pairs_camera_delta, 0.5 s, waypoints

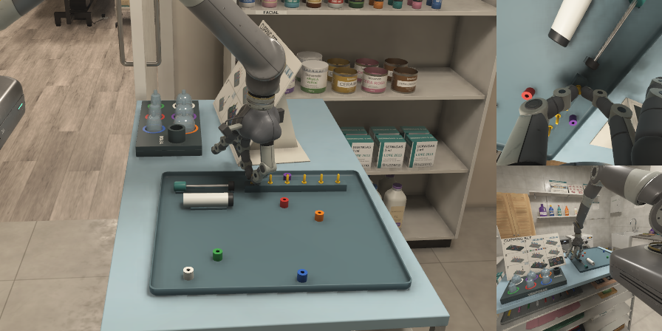R 12 17 1382, -8 85 53, -55 -48 68, 3, tips 0 -14 176, 30 119 162, 0 12 179, -30 124 157. Base. Camera 703, 3 -89 -46

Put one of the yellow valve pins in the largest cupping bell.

position x=+0 y=-8 z=-4 grip=-3 thumb thumb_x=+0 thumb_y=+8 thumb_z=-4 index index_x=+0 index_y=-9 index_z=+7 middle middle_x=+0 middle_y=-13 middle_z=-6 ring ring_x=+0 ring_y=-12 ring_z=+10 | base forward=+0 left=+0 turn_left=+0.0
